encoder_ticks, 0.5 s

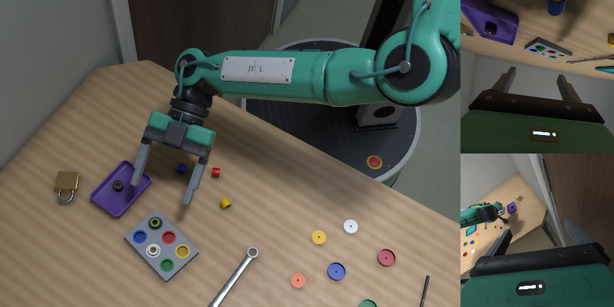R joints 1 25 -55 124 -11 -48 -136, 411 26 255, 67 55 -50, 51 -83 -22, 110. L joints 18 44 -57 81 -16 -80 -61, 533 513 84, 41 77 -49, -88 47 -1, 86. Torso joints 901. Camera 507 934 970, -10 -47 -88, -99 13 4
2059,2333,1422,3464,1927,1498,499,110,2256,2548,1401,2967,1863,1134,1349,86,901

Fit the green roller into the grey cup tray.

2060,2333,1422,3464,1927,1498,499,110,2246,2558,1403,3030,1861,1084,1344,110,901
